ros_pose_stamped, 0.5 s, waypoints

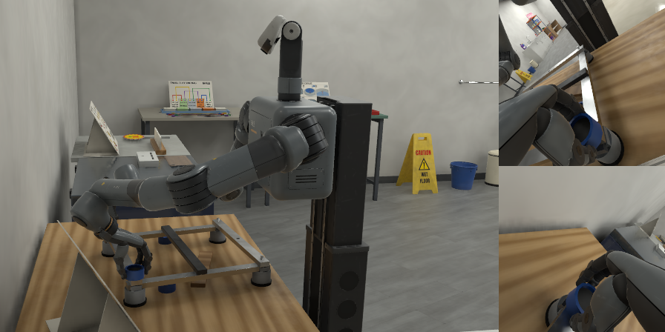R 530 -378 93, 2 -2 -100, 40 -92 3, 41, tips 11 19 123, 26 74 124, 6 79 125, -15 72 121. L 471 -7 92, -5 -4 -100, 92 39 -6, 41, tips 17 -20 123, 26 -77 125, 6 -77 125, -15 -70 121. Base. Camera 547 1445 712, -26 -94 -22, -97 26 3
right_pose: {position: {x: 0.5301, y: -0.3777, z: 0.0935}, orientation: {x: 0.979, y: 0.205, z: 0.009, w: 0.013}}
right_gripper: {position: 0.0414}
right_thumb: {thumb_x: 0.0110, thumb_y: 0.0186, thumb_z: 0.1230}
right_index: {index_x: 0.0260, index_y: 0.0739, index_z: 0.1238}
right_middle: {middle_x: 0.0056, middle_y: 0.0791, middle_z: 0.1250}
right_ring: {ring_x: -0.0148, ring_y: 0.0717, ring_z: 0.1208}
left_pose: {position: {x: 0.4706, y: -0.0074, z: 0.0919}, orientation: {x: -0.552, y: -0.834, z: 0.029, w: 0.009}}
left_gripper: {position: 0.0410}
left_thumb: {thumb_x: 0.0166, thumb_y: -0.0197, thumb_z: 0.1229}
left_index: {index_x: 0.0263, index_y: -0.0775, index_z: 0.1248}
left_middle: {middle_x: 0.0056, middle_y: -0.0769, middle_z: 0.1247}
left_ring: {ring_x: -0.0146, ring_y: -0.0701, ring_z: 0.1211}
base: {forward: 0.0000, left: 0.0000, turn_left: 0.000}

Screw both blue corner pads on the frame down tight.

right_pose: {position: {x: 0.5297, y: -0.3786, z: 0.0923}, orientation: {x: 0.970, y: 0.242, z: 0.010, w: 0.010}}
right_gripper: {position: 0.0276}
right_thumb: {thumb_x: 0.0158, thumb_y: 0.0213, thumb_z: 0.1234}
right_index: {index_x: 0.0260, index_y: 0.0723, index_z: 0.1240}
right_middle: {middle_x: 0.0056, middle_y: 0.0763, middle_z: 0.1250}
right_ring: {ring_x: -0.0148, ring_y: 0.0674, ring_z: 0.1198}
left_pose: {position: {x: 0.4707, y: -0.0082, z: 0.0917}, orientation: {x: -0.552, y: -0.833, z: 0.029, w: 0.009}}
left_gripper: {position: 0.0274}
left_thumb: {thumb_x: 0.0163, thumb_y: -0.0224, thumb_z: 0.1229}
left_index: {index_x: 0.0263, index_y: -0.0752, index_z: 0.1248}
left_middle: {middle_x: 0.0056, middle_y: -0.0757, middle_z: 0.1247}
left_ring: {ring_x: -0.0150, ring_y: -0.0709, ring_z: 0.1211}
base: {forward: -0.0001, left: 0.0000, turn_left: -0.002}
